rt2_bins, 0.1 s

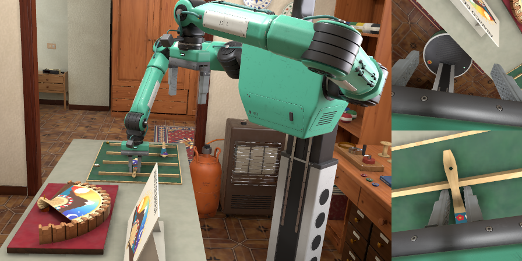R 297 -533 26, -1 1 -100, 80 -60 -1, 22. L 499 -8 460, 0 0 -100, 0 -100 0, 110. Base. Camera 1213 806 672, -65 -70 -27, -74 66 7

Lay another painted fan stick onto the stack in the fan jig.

0 128 128 128 128 128 128 255 128 128 128 128 128 128 0 128 128 128
